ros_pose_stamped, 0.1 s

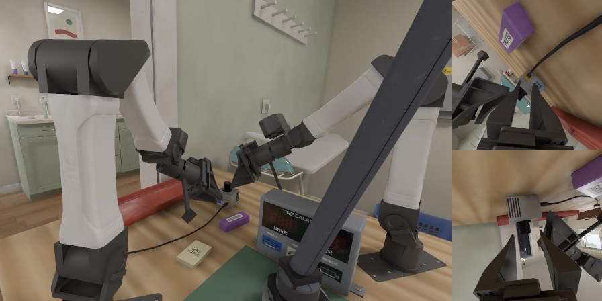R 377 -20 77, 37 78 -50, -91 41 -2, 48. L 338 49 45, 28 -80 -53, 55 58 -60, 24. Camera -231 186 342, 93 -26 -25, -26 -97 4
right_pose: {position: {x: 0.3768, y: -0.0197, z: 0.0775}, orientation: {x: -0.474, y: 0.725, z: 0.262, w: 0.426}}
right_gripper: {position: 0.0480}
left_pose: {position: {x: 0.3379, y: 0.0486, z: 0.0447}, orientation: {x: 0.196, y: 0.852, z: -0.411, w: 0.257}}
left_gripper: {position: 0.0238}

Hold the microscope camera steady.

right_pose: {position: {x: 0.3786, y: -0.0105, z: 0.0671}, orientation: {x: -0.473, y: 0.726, z: 0.265, w: 0.423}}
right_gripper: {position: 0.0481}
left_pose: {position: {x: 0.3374, y: 0.0435, z: 0.0380}, orientation: {x: 0.197, y: 0.851, z: -0.412, w: 0.258}}
